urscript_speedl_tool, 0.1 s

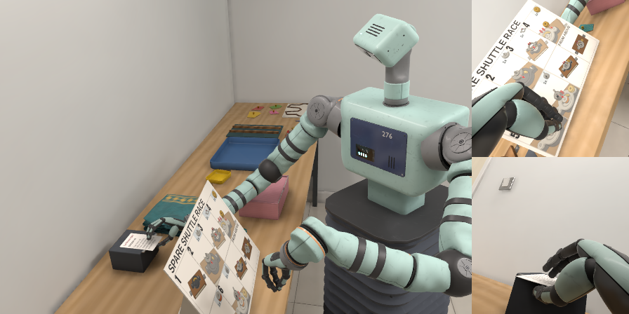R -305 740 1065, -65 46 -60, -66 -73 17, 24, tips 13 21 105, 18 57 106, 3 57 105. L 56 664 749, 0 100 0, 79 0 -62, 0, tips 12 -36 104, 19 -42 105, 3 -41 105. Base. Camera 821, -3 40 92, 100 6 0

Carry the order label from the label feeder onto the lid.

speedl(in_tool([0.000, 0.000, 0.000, 0.00, 0.00, 0.00]), a=5) # right
rq_move(181) # right
set_thumb([0.000, 0.000, 0.000]) # right
set_index([0.000, 0.000, 0.000]) # right
set_middle([0.000, 0.000, 0.000]) # right
speedl(in_tool([0.000, 0.000, 0.000, 0.00, 0.00, 0.00]), a=5) # left
rq_move(255) # left
set_thumb([0.000, 0.000, 0.000]) # left
set_index([0.000, 0.000, 0.000]) # left
set_middle([0.000, 0.000, 0.000]) # left
set_base([0.000, 0.000, 0.00])
